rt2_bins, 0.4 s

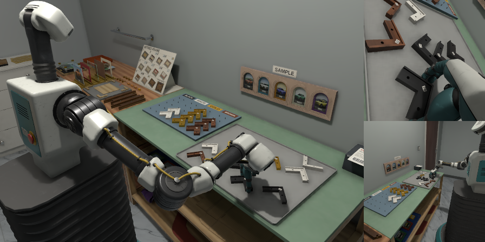R 456 -499 22, 2 3 -100, 76 64 3, 77, tips 15 1 124, 23 93 125, 6 93 125, -10 40 66, -21 39 60. Base. Camera -306 -899 754, 64 61 -47, 66 -75 -6

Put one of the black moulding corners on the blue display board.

0 128 128 126 128 128 128 103 128 133 128 128 126 128 128 126 128 128 128 128 128 128 128 128 128 128
